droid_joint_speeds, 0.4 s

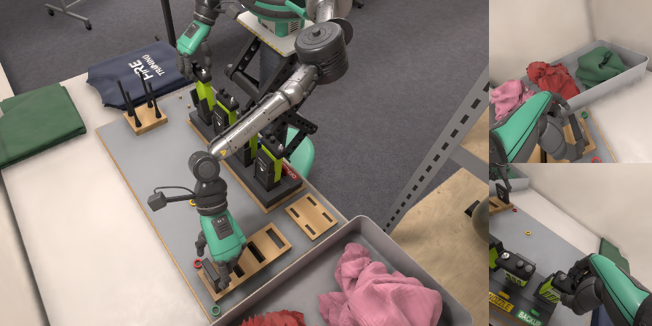R joints 97 10 -92 115 59 -90 104, 362 119 210, -8 10 -99, 100 4 -8, 26, tips 15 26 124, 21 67 126, 4 67 125, -12 67 122, -28 63 109. L joints 94 51 -112 51 63 -63 110, 614 579 118, 26 0 -96, 2 -100 1, 45, tips 15 -5 122, 15 -88 123, 7 -43 74, -10 -40 66, -21 -39 60. Torso joints 290. Base. Camera 698 825 786, -35 -51 -79, -82 57 0

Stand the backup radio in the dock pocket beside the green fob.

[0.01, -0.07, -0.05, -0.01, -0.07, -0.05, 0.04, 0.88, 0.000, 0.000, 0.000, 0.000, 0.000, 0.000, 0.000, 0.000, 0.000, 0.000, 0.000, 0.000, 0.000, 0.000, 0.000, 0.00, 0.00, 0.00, 0.00, 0.00, 0.00, 0.00, 0.53, 0.000, 0.000, 0.000, 0.000, 0.000, 0.000, 0.000, 0.000, 0.000, 0.000, 0.000, 0.000, 0.000, 0.000, 0.000, 0.000, 0.000, 0.000, 0.000]
